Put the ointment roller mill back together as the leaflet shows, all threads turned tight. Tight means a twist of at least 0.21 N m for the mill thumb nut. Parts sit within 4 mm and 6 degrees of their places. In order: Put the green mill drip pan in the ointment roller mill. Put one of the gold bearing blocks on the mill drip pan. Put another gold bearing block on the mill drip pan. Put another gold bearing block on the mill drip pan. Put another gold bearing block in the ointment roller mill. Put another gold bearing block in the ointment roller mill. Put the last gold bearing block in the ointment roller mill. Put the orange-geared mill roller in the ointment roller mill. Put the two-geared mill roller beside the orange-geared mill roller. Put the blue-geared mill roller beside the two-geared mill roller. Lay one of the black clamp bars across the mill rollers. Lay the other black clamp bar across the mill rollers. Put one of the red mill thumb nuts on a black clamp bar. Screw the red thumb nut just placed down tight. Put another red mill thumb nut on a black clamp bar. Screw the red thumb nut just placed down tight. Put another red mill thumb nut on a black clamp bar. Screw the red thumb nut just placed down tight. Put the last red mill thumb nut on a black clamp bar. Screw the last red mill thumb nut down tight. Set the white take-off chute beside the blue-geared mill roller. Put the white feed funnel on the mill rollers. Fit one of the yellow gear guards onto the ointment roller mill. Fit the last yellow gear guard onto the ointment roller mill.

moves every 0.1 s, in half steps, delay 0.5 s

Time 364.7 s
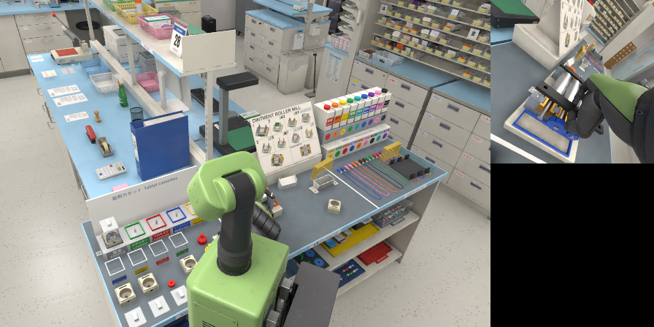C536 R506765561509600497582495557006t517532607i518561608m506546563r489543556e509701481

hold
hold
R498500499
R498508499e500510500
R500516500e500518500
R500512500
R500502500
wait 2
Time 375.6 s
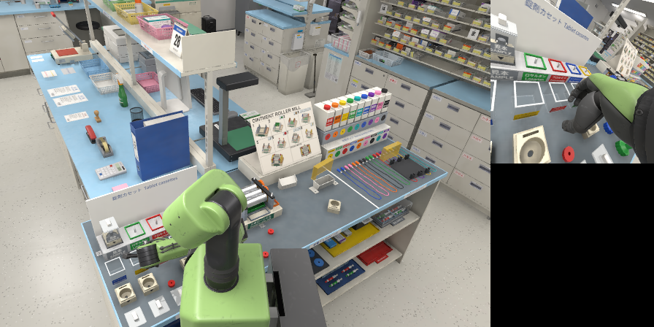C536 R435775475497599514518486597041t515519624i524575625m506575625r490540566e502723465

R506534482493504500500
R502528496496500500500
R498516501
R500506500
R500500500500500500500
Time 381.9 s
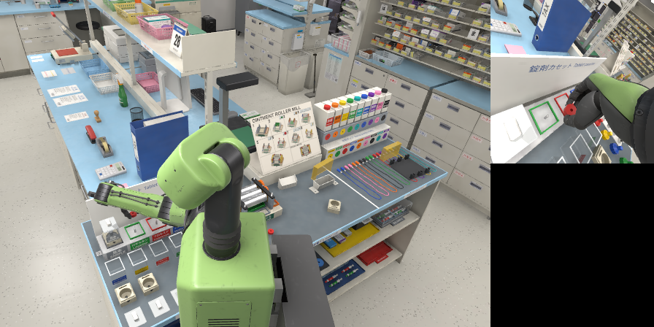C536 R401754514504600502544496590021t516530624i524565625m506565625r490544555e456696459

R503500501 B496500466
Rt500506498i499497499m500498499 B494500453
R505500504 B493500442
Rr500499501 B492500433
B491501427
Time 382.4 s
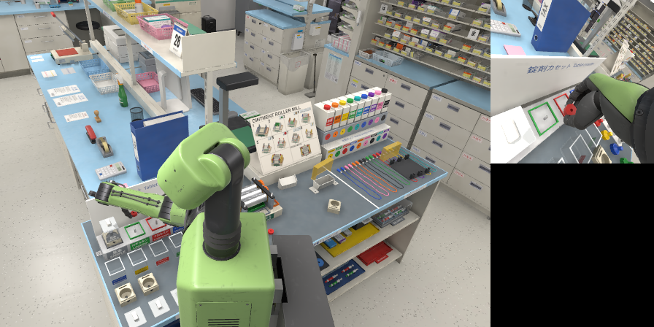C536 R405754516504600502546496589021t516529624i524564625m506565625r490544555e458696461

R500498497 B491501424
B491501424
B491501427
B492501431
B493501438
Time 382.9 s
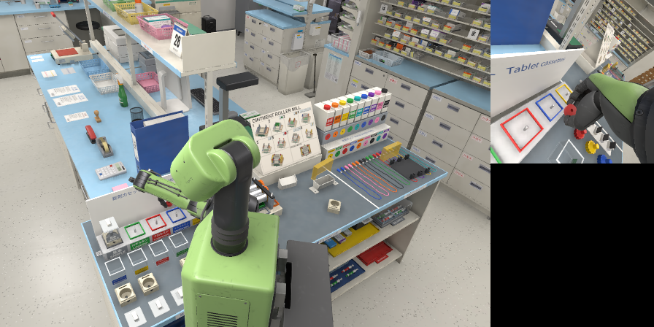C536 R445754536505600501564496577021t516529624i523565625m506566625r490543556e485696469

B494500448
B495500461
R496498498 B496500474
B498500488
R495500497
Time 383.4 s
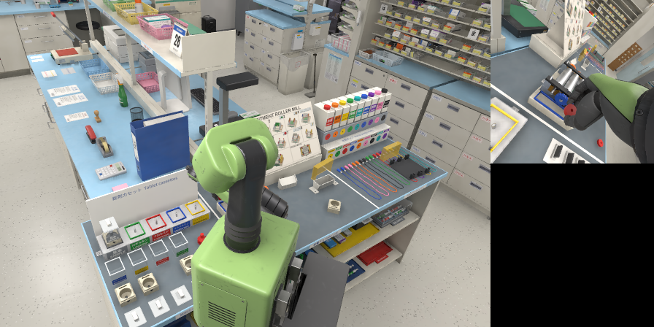C536 R497754546505600500582496558021t516529624i523565625m506566625r490543556e518696472

R496500498t499506499
hold
hold
hold
hold
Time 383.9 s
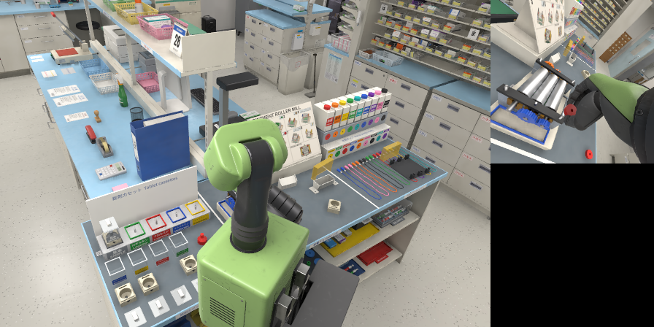C536 R514754546504600500586496551021t516529624i523565625m506566625r490543556e529696471

R498500499
hold
hold
hold
R501498503501506503500
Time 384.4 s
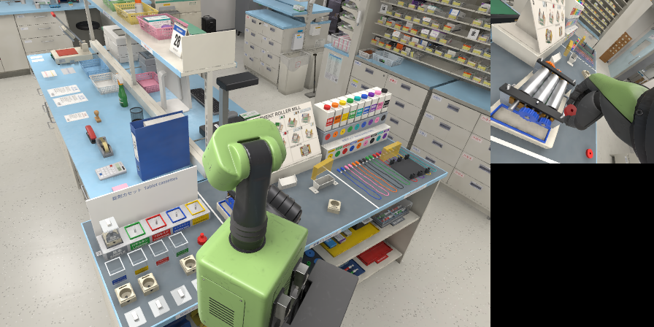C536 R513754546505600500586496551021t514529624i523565625m506566625r490543556e528696471

R501500503503512504500
R504510500500518504500
R511522496498520504500t501506498m500497499
R508526497
R503524499501502503500
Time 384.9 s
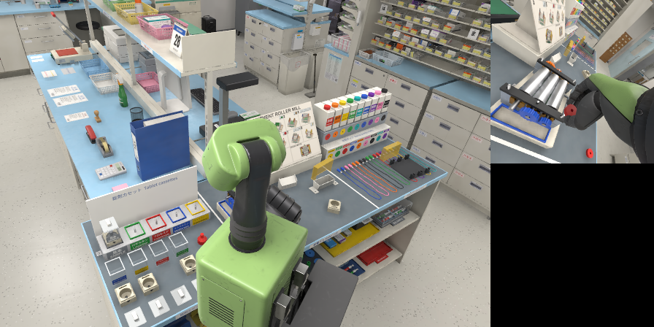C536 R513754546504600500586496550021t514529624i523565625m506566625r490543556e528696471

R500516500
hold
R498500499
hold
hold
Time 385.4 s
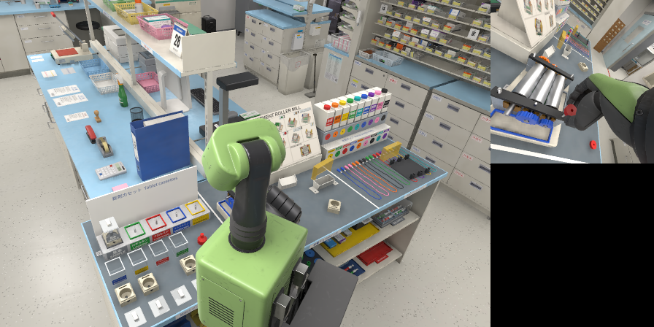C536 R514759546501600500592500539021t515529624i523565625m506566625r490543556e524695471

hold
R500500500500504500500
R502500501499506502500
hold
hold
hold
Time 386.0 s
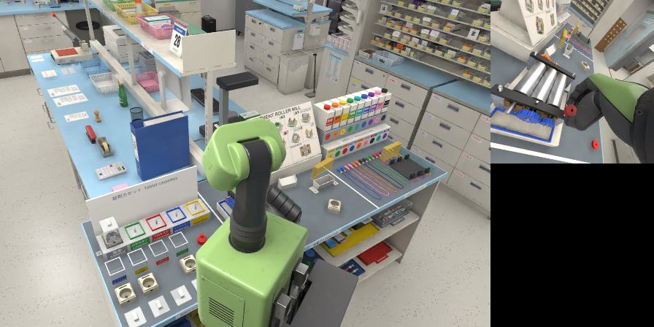C536 R514760546500600500592500539021t515529624i523565625m506566625r490543556e524695471

Rt502506499
hold
hold
hold
hold
hold
